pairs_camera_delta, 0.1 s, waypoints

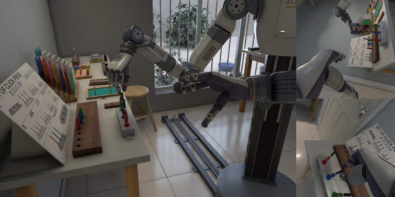R -103 -36 854, 0 94 33, -54 28 -79, 6, tips 15 32 124, 15 62 125, 7 43 73, -10 40 65, -21 40 58. L 114 19 572, -81 58 4, 49 72 -49, 96, tips 15 12 123, 21 -106 124, 4 -106 125, -13 -107 122, -28 -104 102. Base. Camera 453, -4 -92 -39

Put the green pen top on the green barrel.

R: position x=-1 y=-15 z=-6 rotation rx=+0.0 ry=+0.0 rz=-0.1 grip=+1 thumb thumb_x=+0 thumb_y=+0 thumb_z=+0 index index_x=+0 index_y=+0 index_z=+0 middle middle_x=+0 middle_y=+0 middle_z=+1 ring ring_x=+0 ring_y=+0 ring_z=+0 little little_x=+0 little_y=-1 little_z=+1 | L: position x=+0 y=+0 z=+0 rotation rx=+0.4 ry=+0.3 rz=-0.3 | base forward=+0 left=+0 turn_left=+0.0
